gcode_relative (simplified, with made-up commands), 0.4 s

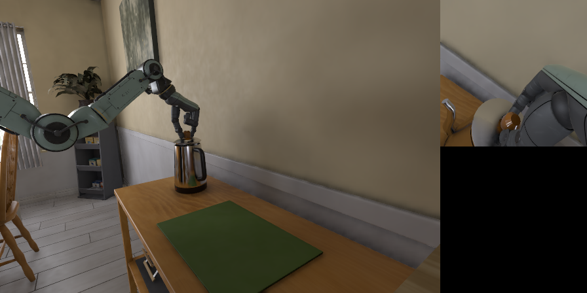R 772 247 228, 1 0 -100, 98 19 1, 12, tips 20 35 149, 21 77 150, 8 54 76, -14 52 67. Camera 559 -649 337, 36 92 -18, 93 -37 -5

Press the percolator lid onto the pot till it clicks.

G91 G1 X0.0 Y-0.8 Z-11.6 A0.0 B0.0 C0.0 S0.0
